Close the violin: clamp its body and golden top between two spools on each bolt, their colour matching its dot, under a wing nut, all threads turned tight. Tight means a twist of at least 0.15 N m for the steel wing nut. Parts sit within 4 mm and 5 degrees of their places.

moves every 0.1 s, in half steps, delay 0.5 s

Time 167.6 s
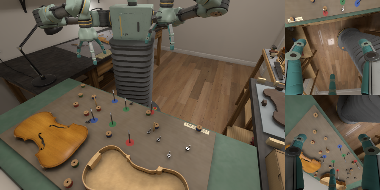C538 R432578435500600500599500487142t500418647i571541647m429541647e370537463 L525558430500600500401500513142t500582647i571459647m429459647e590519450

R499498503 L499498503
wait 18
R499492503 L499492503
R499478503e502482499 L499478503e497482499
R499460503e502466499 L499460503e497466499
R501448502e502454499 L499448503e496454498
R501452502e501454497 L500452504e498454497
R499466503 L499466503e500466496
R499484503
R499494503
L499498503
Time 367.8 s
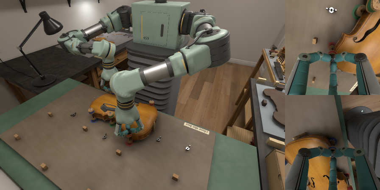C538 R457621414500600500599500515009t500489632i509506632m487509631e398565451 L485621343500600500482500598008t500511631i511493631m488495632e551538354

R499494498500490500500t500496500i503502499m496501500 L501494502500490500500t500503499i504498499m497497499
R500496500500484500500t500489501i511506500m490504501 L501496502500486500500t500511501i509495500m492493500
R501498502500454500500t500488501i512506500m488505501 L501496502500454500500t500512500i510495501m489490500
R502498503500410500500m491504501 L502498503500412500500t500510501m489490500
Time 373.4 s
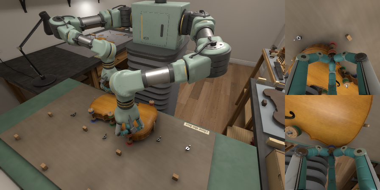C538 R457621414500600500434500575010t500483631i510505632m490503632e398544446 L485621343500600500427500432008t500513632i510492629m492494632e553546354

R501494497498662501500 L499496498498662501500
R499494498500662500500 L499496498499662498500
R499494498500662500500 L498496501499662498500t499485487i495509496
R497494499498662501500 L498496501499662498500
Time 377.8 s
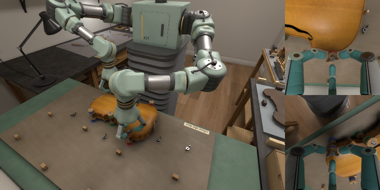C538 R457620413500600500505500400038t500473633i523513632m477513632e405522439 L485620342500600500600500509038t500527632i523487632m477486633e554561356

Rt500503500i497499500m503499500 L501504502500458500500t500497500i497501500m503502500
Rt500505500i496498500m504498500 Lt500496500i496502500m504503500
R501500502i497498501m504498501 L501500502500488500500t500497501i497502501m503502501
Rt500503500i496498500m504498500 Lt500497500i496502500m504502500
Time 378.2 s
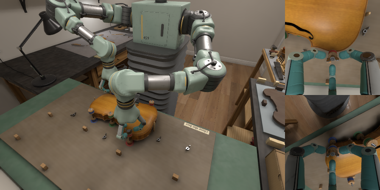C538 R457620413500600500507500400038t500473633i523513632m477513632e405521439 L485620342500600500599500511038t500527632i523487632m477486633e554561356

Rt500503500i496498500m504497500 Lt500497500i496502500m504502500
Rt500504500i496497500m504497500 Lt500496500i496502500m504502500
Ri496497500m504497500 Li496503500m504503500
Rt500504500i496497500m504498500 Lt500496500i496503500m504503500
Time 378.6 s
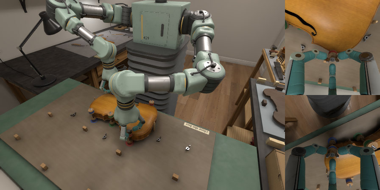C538 R457621413500600500512500401030t500477633i520512632m480512632e406521438 L485621342500600500595500530030t500523632i520488632m480489632e554563356

Rt500504500i496498500m505498500 Lt500496500i501500500m504503500
Rt500504500i496498500m505498500 Lt500496500i501499500m504502500
Rt500499500i500501500m502499500 Lt500501500m504502500
Rt500504497i493497495m506496495 Lt500497497i493503496m505503496
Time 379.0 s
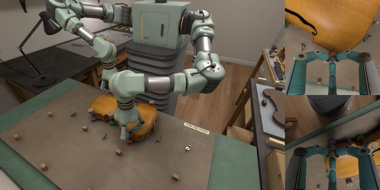C538 R457621413500600500512500401021t500481633i515509632m484509633e406522438 L485621342500600500595500531021t500519633i516490632m484491633e554563356

Rt500509493i487493490m512493489 Lt500491494i486508491m512507490
Rt500513491i483491486m517490485 Lt500489493i485509490m513508489
Ri483491486m517490486 Li488506492
Rt500511492i482491485m518490485 Lt500491495i488505493m514508490
Li488504492
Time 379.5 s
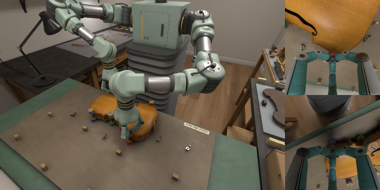C538 R457621413500600500512500401013t500484633i512507633m488507634e406522438 L485621342500600500595500531016t500516633i516491633m488493633e554563356

hold
Ri483492485 Lm513509489
hold
R500496504500504500500 L501496502500506500500t500490493i485505489m516511486
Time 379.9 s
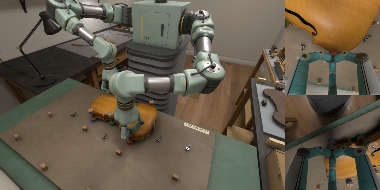C538 R457621413500600500512500401009t500487631i511504631m489506631e406522438 L485622342500600500595500531010t500513631i512495631m489494631e554563356

R500496504500530500500 L501494502500532500500t500488491i483506487m517512484
R500496504500560500500 L501494502500564500500i482506486m518512483
R500496504500586500500e487520510 L503494501500588500500
R502496503500600500500 L503494501500602500500
R502496503500604500500i481494485 L503494501500606500500
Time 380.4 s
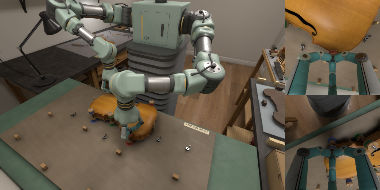C538 R457621413500600500512500401009t500487631i511504631m489506631e406522438 L485622342500600500595500531009t500513631i512495631m490494632e554563356

R502494503500606500500 L503494501499608498500
R502494503500604500500 L503494501499608498500
R502494503500604500500 L501494502499608498500
R502496503500604500500 L501494502500608500500
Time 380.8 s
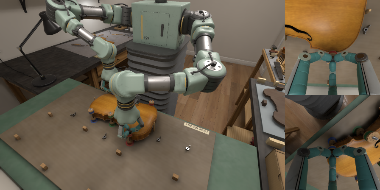C538 R457621413500600500481500402008t500487631i511503631m490506631e405524439 L485622342500600500600500500009t500513631i511495631m489494632e555561356

R502496503500606500500 L501494502500610500500
R502496503500606500500 L501494502500610500500
R502494503499606498500 L500494500500610500500
R502494503499604498500 L500494500500608500500t500489492i484504488m516512485
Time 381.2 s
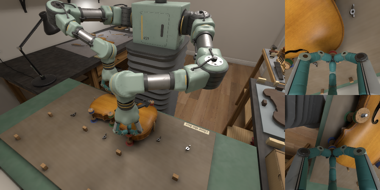C538 R457621413500600500432500427008t500487631i511503632m490506631e403528440 L485622343500600500584500445009t500513631i511495631m489494632e555558355

R502494503499604498500 L500494500499608498500t500488491i483505486m518513483
R502494503500604500500i480495484m516489485 L501494502497608499500
R504494502500604500500 L501494502497608499500
R504494502500604500500 L499494503500608500500i483505487
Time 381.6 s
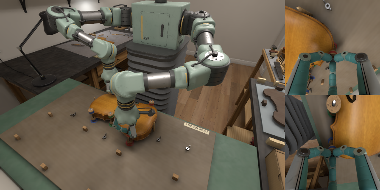C538 R457622413499600500403499475008t500487631i511503632m490506631e401533442 L485622343500600500540500408009t500513631i511495631m489494632e555554354

R504494502498604501500 L499494503500608500500
R504494502498604501500 L499494503499608498500
R503494501498606501500 L499494503497608499500
R502496503500606500500i479497484m515487485 L498494504497608499500i485509485m520510484
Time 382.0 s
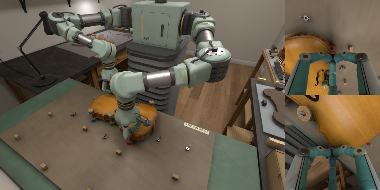C538 R457621413500600500405500531008t500487631i512503632m490506631e399539444 L485622342500600500483500401009t500513632i510495631m488494632e554550354

R502496503499606498500 L497494506500610500500
R502496503499604498500i478499484m515485485 L497494506500610500500
R502496503498602501500 L497494506500606500500
R502496503498584501500i477502483m514484484 L498494508497588499500
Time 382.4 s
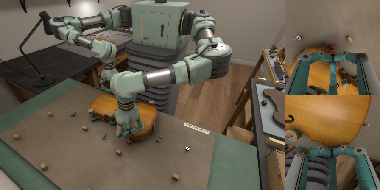C538 R457621413499600500436499576008t500488630i512502632m491508631e398545446 L485622342500600500432500427009t500513632i508494632m487495632e554547354

R502496503498564501500 L500494507497566499500
R502496503500548500500 L500494507498550501500
R502496503500540500500i476504483m514483484 L501494509500542500500
R502496503500538500500 L501494509500538500500
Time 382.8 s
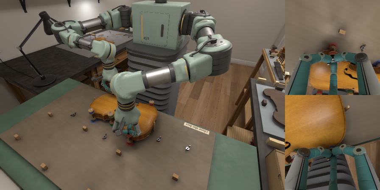C538 R457621413500600500486500599009t500488630i513500631m491509632e397550448 L485622342500600500403500476009t500513632i507494631m486496632e553544354

R502496503498536501500m513482484 L502494511500538500500
R504496502499536503500 L500496512500538500500
R502496503500494500500t500508494i476505484m513481483 L503496505500494500500
Ri476506484m513480483
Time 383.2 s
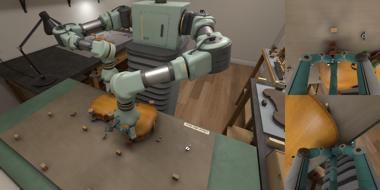C538 R457621413500600500522500598009t500489630i513499631m491509632e397554449 L485622341500600500401500513009t500513632i506494631m485496632e552542354

Ri475507484
Rm514480482 L502496503
hold
hold
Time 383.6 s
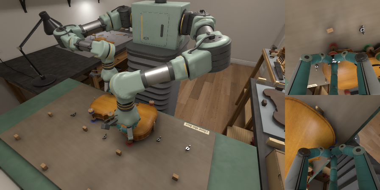C538 R457621413500600500539499592009t500489630i512499631m490510632e397556450 L485621341500600500405500531008t500513632i506495630m485497633e552541354

hold
Rt501508494i476507484m513479482
hold
hold
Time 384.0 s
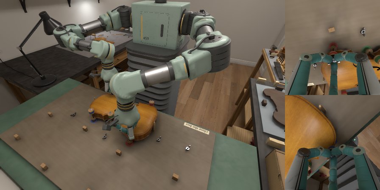C538 R457621413501600501531499595008t500489630i512500631m490509632e397556450 L485622341500600500402500522008t500513632i507496630m485497633e552542354

L501496502498530501500
L499496503498560501500
L499496503498584501500
Rt501508494m513478481 L498496504498592501500
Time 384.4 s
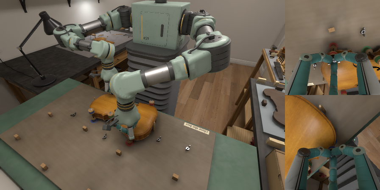C538 R457621413501600501531499595008t500489630i512500631m490509632e397556450 L485622341500600500402500522008t500513632i507495630m485496633e552542354

L499494505500596500500i488507488
L499494505498594501500
L500494504500580500500
L502496503500500500500t500487489i491508490m526507482
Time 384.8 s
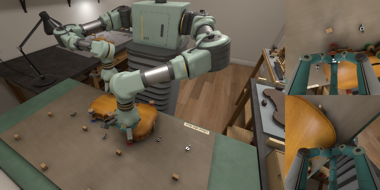C538 R457621413501600501531499595008t500489630i511500631m490509632e397556450 L485622341500600500408500538008t500513632i506495629m485497633e552541354

hold
Lt500490491i500502501m529507480
hold
hold
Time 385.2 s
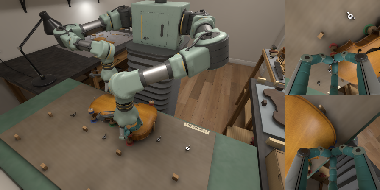C538 R457621413501600501531499595008t500489630i511500631m489509632e397556450 L484621341500600500437500578009t500512632i504495628m481498633e550539354

hold
Rt501508495i477507485m513477480
hold
hold
